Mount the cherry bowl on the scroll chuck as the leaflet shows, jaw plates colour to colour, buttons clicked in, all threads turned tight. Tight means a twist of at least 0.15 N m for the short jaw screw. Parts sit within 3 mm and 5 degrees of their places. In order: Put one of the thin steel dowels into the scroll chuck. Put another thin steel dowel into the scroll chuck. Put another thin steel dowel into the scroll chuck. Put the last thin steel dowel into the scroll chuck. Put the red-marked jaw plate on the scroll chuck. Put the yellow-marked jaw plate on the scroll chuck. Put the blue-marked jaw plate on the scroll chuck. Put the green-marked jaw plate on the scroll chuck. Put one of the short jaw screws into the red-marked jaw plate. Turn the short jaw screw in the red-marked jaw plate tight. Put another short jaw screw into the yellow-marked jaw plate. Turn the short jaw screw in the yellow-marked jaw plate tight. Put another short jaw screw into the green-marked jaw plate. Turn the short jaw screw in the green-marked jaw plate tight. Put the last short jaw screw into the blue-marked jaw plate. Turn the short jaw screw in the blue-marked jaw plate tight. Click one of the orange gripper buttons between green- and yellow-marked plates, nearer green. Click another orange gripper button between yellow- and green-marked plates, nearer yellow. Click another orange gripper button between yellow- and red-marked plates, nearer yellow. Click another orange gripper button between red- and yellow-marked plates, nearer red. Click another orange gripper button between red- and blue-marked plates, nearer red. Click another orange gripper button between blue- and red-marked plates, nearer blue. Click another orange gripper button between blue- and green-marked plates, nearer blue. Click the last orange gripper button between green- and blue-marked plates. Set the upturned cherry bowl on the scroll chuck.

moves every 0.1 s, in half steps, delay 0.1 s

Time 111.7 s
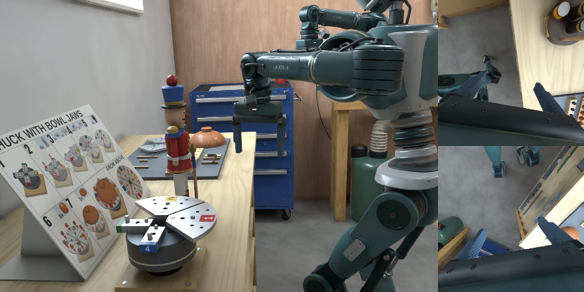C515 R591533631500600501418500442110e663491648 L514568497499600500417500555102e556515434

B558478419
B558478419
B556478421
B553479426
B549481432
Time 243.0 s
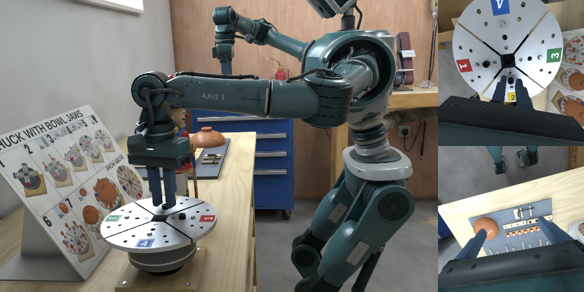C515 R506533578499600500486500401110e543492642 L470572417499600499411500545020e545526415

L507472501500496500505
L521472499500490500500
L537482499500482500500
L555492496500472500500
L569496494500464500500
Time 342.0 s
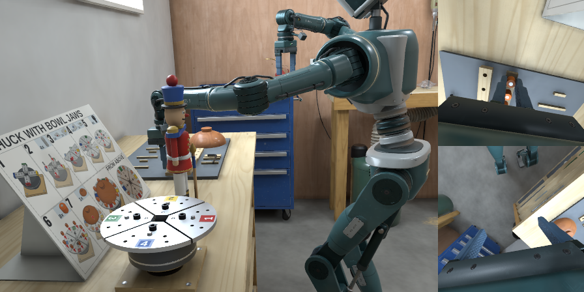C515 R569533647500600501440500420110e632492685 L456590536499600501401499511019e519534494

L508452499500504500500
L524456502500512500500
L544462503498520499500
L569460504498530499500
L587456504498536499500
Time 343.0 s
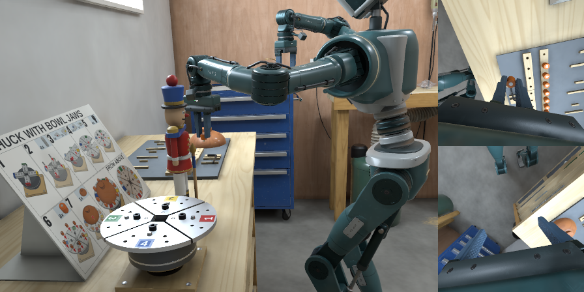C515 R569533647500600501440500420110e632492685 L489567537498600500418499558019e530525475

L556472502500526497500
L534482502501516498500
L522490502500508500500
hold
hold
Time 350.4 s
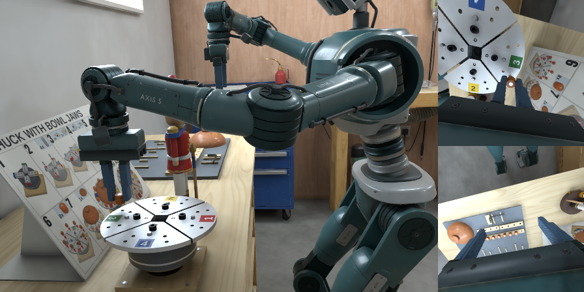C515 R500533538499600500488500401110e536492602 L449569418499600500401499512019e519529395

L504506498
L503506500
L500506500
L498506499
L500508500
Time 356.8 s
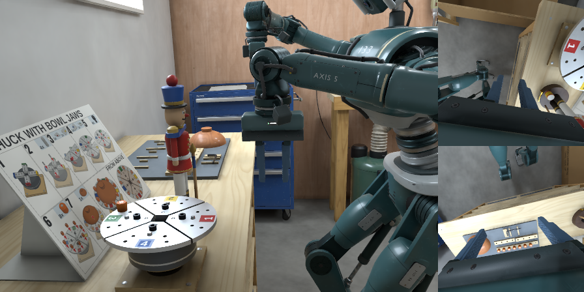C515 R536533555499600500488500401110e574492621 L528565425499600500401499517033e594524387

B467479498
B478486499
B490494499
B501497494
B508495481
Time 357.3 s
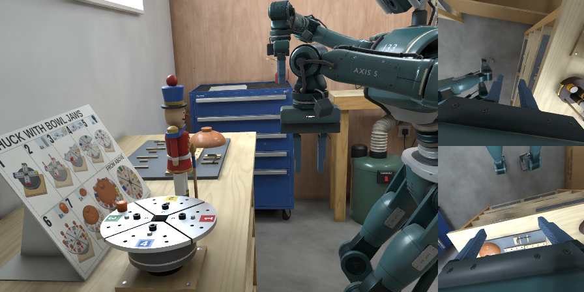C515 R550533562499600500487500401110e586492627 L542565432499600500402499518033e604524393

B513489466
B516483452
B519478440
B521475431
B523474426
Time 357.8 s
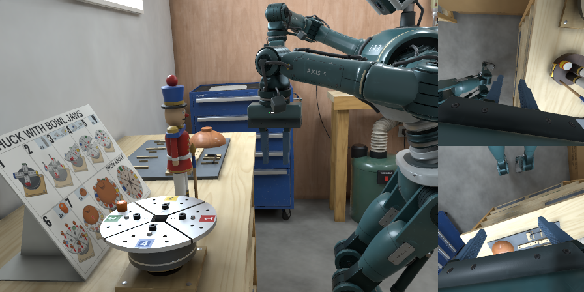C515 R550533585500600501472500404110e598492646 L522565458499600500406499533033e574524413

B524473424
B524474426
B523476430
B520479438
B517482448
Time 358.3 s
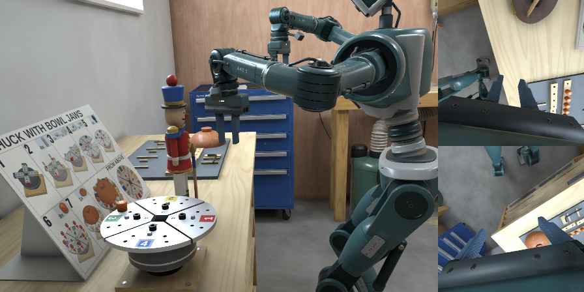C515 R562533627500600500446500416110e622492669 L499565513500600500419500558033e539524450

B512487461
B508492476
B503497490
hold
hold
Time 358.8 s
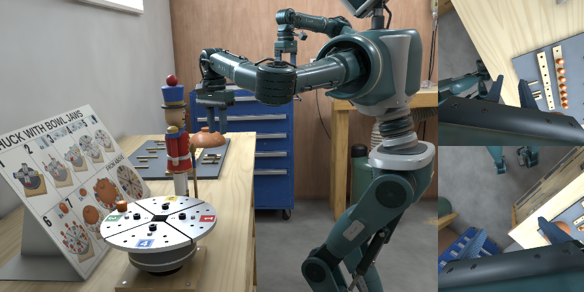C515 R567533637500600500439500421110e631492675 L496565529499600500424499565033e530524463

hold
hold
hold
hold
L485506506500494500500
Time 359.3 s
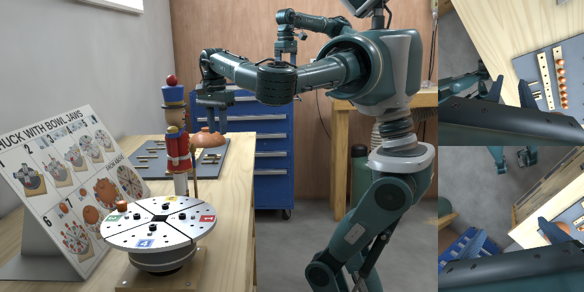C515 R567533637500600501439500421110e631492675 L496565528499600500424499564033e531524463

L467516515500486500500
L446528525500476500500
L427536533500468500500
L414540538500464500500
L410542540499462502500
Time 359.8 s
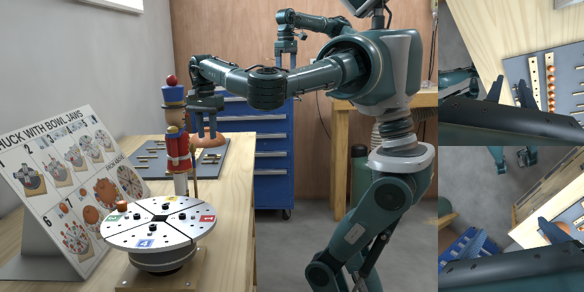C515 R567533637500600501439500421110e631492675 L481572535500600500411500546033e523530474

L409542539500460503500
L411540539500462503500
L420538535500466503500
L432536532500472503500
L455534520500480503500
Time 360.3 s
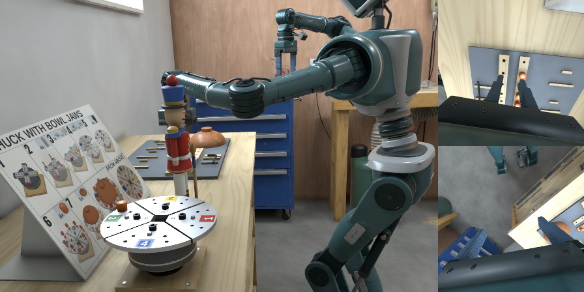C515 R567533637500600501439500421110e631492675 L460582544500600500401500516033e514536493

L476532511500490503500
L490526502
L496516502
L500508500
L500502500
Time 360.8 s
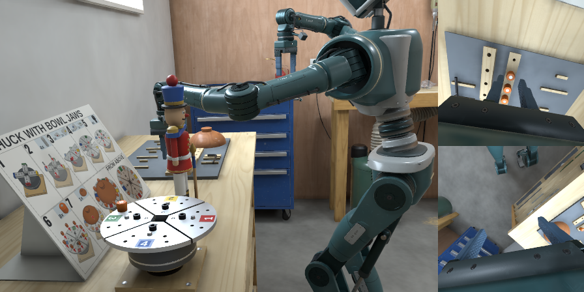C515 R567533637500600501439500421110e631492675 L456588545499600500401499512033e514538496

hold
hold
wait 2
Le498492499
Le495478496
Le494468495
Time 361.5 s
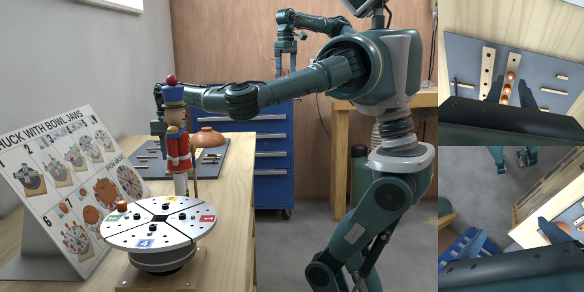C515 R567533637500600501439500421110e631492675 L456588545498600500401498512033e514536496

Le495470496
Le497470497
Le496466499
Le496464499
Le496468502
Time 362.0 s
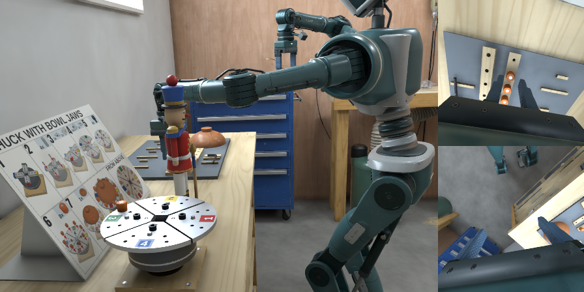C515 R567533637500600501439500421110e631492675 L456588545498600500401498512033e513527495

Le496464502
Le496466505
Re498500499 Le498468506
Le498468509
Le498466512
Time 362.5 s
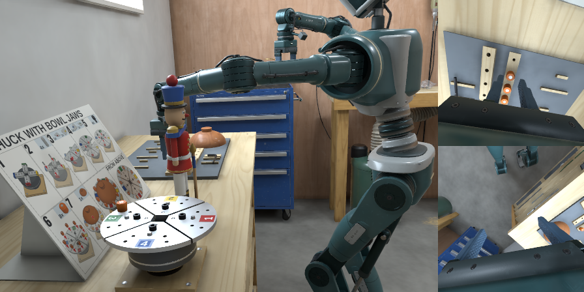C515 R567533637500600501439500421110e631492675 L456588545498600500401498512033e512519496

Le500468510
Le498470512
Le500464516
hold
hold
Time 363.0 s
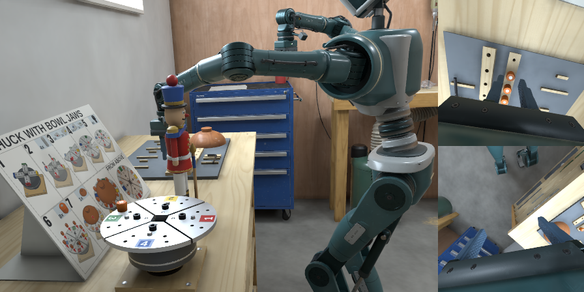C515 R567533637500600501439500421110e631492675 L456588545498600500401498512033e512511499

hold
hold
hold
L503510497
L502520494
L501524496
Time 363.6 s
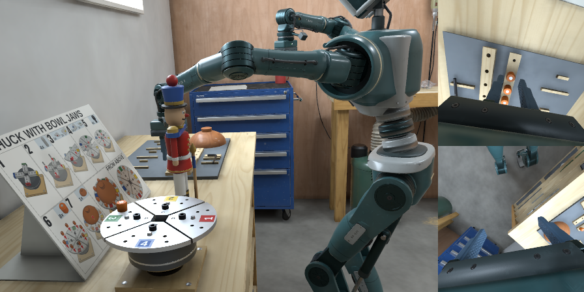C515 R567533637500600501439500421110e631492675 L457590545498600500401498512033e512512499

L498522499e498518499
L500516500e497516500
L501510498e498516496
L500504500
hold
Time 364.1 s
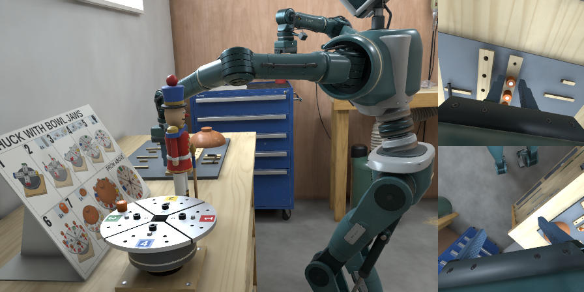C515 R567533637500600501439500421110e631491675 L457594545499600500401499512033e512515498

hold
L500500500500498500467
hold
L500500500500500500500
hold
hold
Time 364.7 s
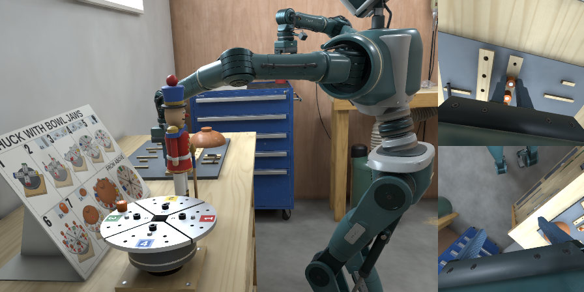C515 R567533637500600501439500421110e631492675 L457594545498600500401498512019e512515498

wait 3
L500484500
L502468501
L503456500
L507454495500502500500
L521458486500506500500
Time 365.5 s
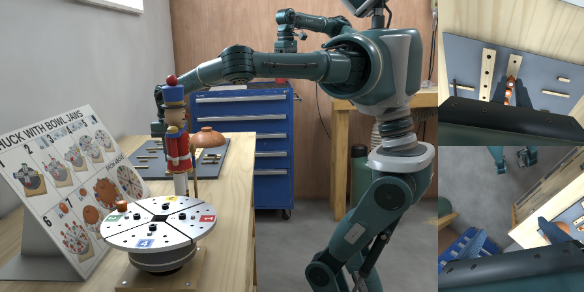C515 R567533637500600501439500421110e631492675 L457587545498600500401498512019e513513496

L539466475500512500500
L559470460498518499500e529484430
L573470451500522497500e537498417
L581468448500524497500e546518406
L582466443498526499500e551526410
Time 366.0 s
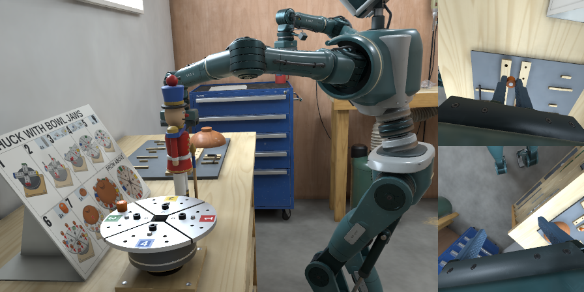C515 R567533637500600501439500421110e631492675 L471578536498600500403498526019e521512477

L584464442498528499500e556526416
L585464443500526497500e559534422
L585464443500526497500e563538430
L585466443498526499500e565542437
L584466445498526499500e566548445
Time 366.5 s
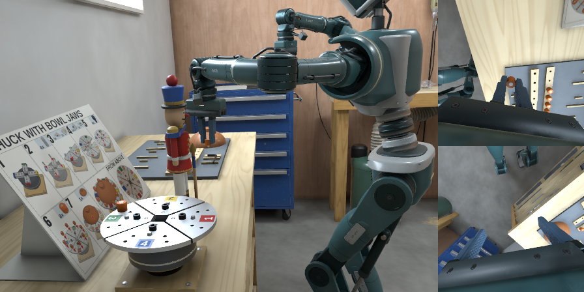C515 R567533637500600501439500421110e631492675 L492569521498600501412498548019e536521457

L580468447498526499500
L568472455500522497500
L551480466500516497500
L533486478498510499500
L520492485498506499500
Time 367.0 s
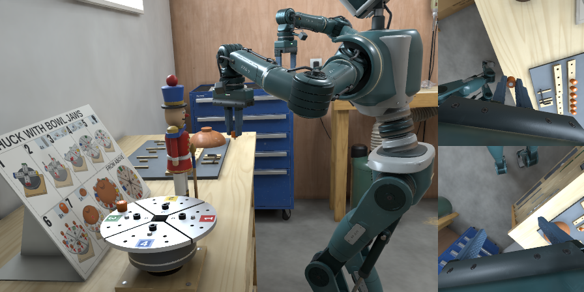C515 R567533637500600501439500421110e631492675 L510562510498600500423499563019e549530449

L511496493
hold
L500500500
hold
hold
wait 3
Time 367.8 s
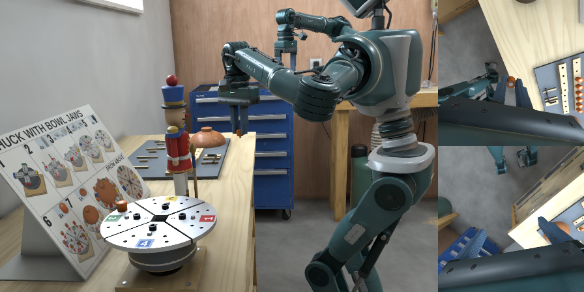C515 R567533637500600501439500421110e631492675 L511562509499600500423499564019e550531449

Le503488497
hold
Le504484495
hold
hold
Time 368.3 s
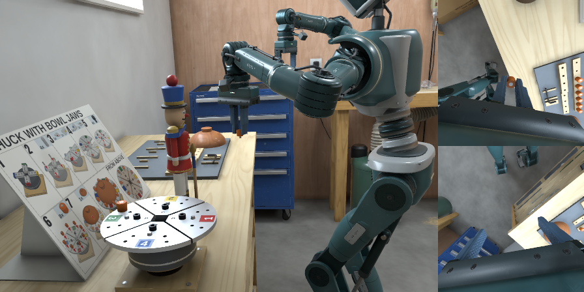C515 R567533637500600501439500421110e631492675 L511562509499600500423499564019e550528448

hold
B500501502
B500505511
B501511525
B502518541
B503524553
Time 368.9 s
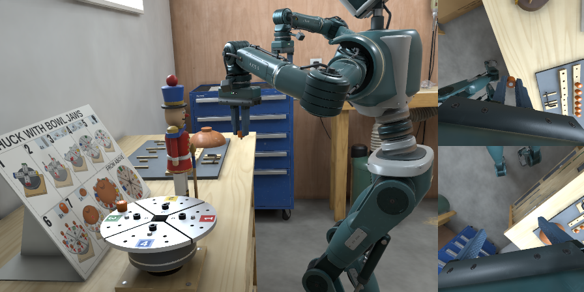C515 R560533630500600500445500417110e621492671 L512561498499600500419499559019e555528440

B503528563
B503531571
B503533576
B503534576
B503533573
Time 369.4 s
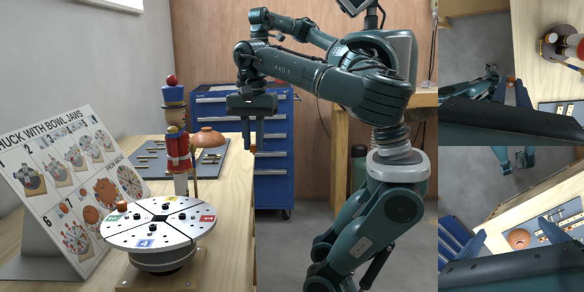C515 R530533592500600501470500405110e581492652 L521562453499600500406499534019e576528412

B502530567
B502525559
B502520547
B502514533
B501508518
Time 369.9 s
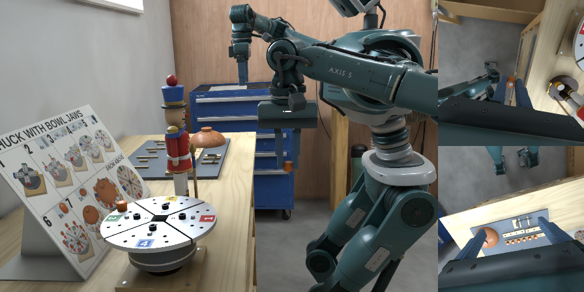C515 R518533567500600501486501401110e555492631 L533562428499600500402499518019e597528394

hold
hold
hold
hold
hold
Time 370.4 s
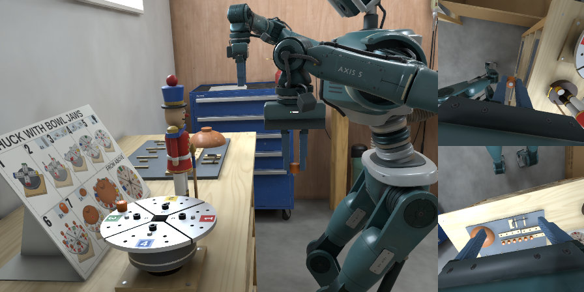C515 R518533565499600500487500401110e554492630 L533562427499600500401499517019e598528393

hold
hold
L482500500
L458500501
L428500503500498500500
L405502502
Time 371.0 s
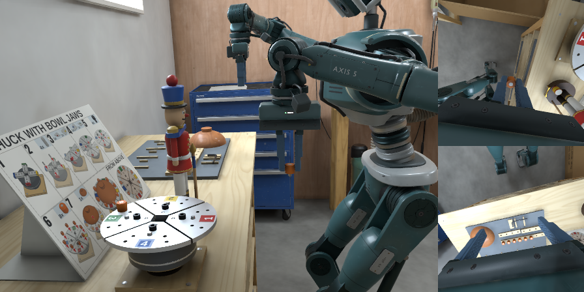C515 R518533565499600500487500401110e554492630 L528562427500600500401500517019e590524393

L391502504500498500500
L385500504
L384500506499498502500
L384502503e406468536
L384502503500496503500e408468543
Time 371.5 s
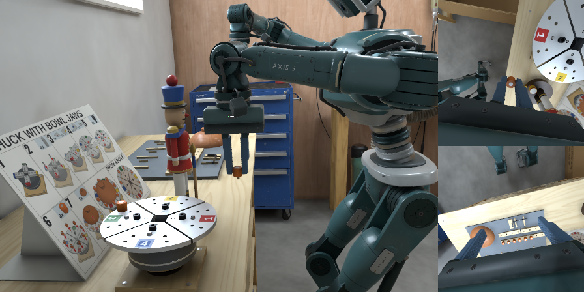C515 R518533565499600501487500401110e554492630 L499562428500600500401500515019e565515399

L384502503e410476550
L385502504e407482561
L388504504499498502500e410488569
L404506504e421494568
L428510503e440500557
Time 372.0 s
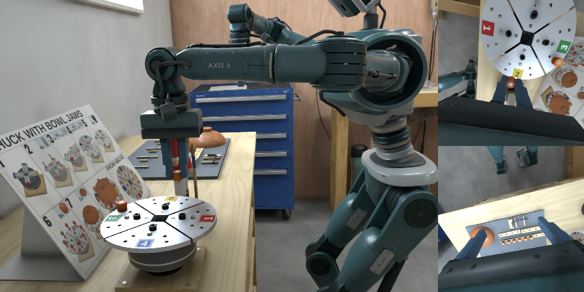C515 R518533565499600501487500401110e554492630 L470563428500600500401500513019e542511415

L456522500
L477532499
L493528499
L497516500
L500506500
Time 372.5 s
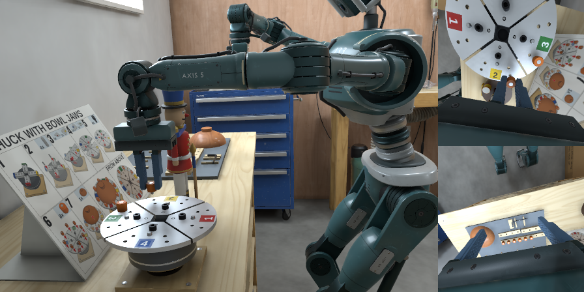C515 R518533565499600500487500401110e554492630 L462568428499600499401500513019e537513420

hold
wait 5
L501502498
L503504497
L503506497
L504506498
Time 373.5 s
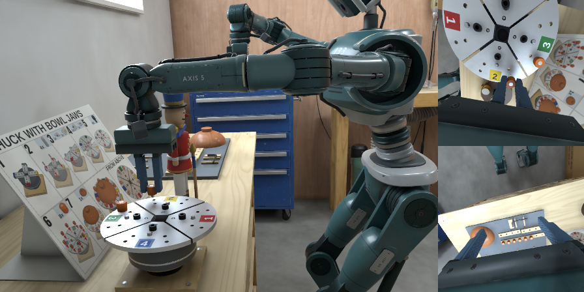C515 R518533565499600500487500401110e554492630 L462570428499600499401499513019e537514420

L503506500
L501506498
L500508500
L500508500
L500508500
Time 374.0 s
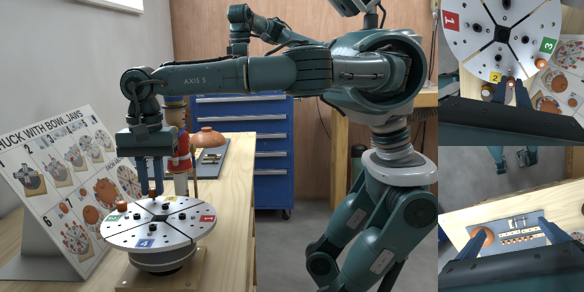C515 R518533565499600500487500401110e554492630 L462571428499600499401499513019e537514419

L500510500501498498500
hold
hold
L501510498
L501514498
L501520498
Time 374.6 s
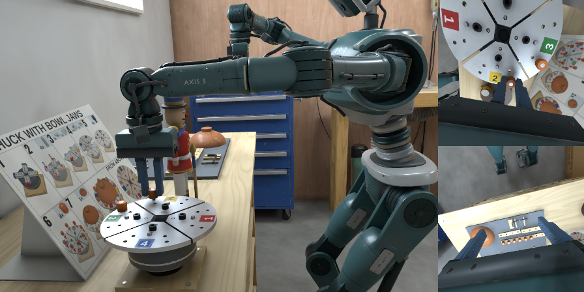C515 R518533565499600500487500401110e554492630 L462571428499600500401499512019e537515419

L501524498
L501530498
L501534498
L501534498
hold
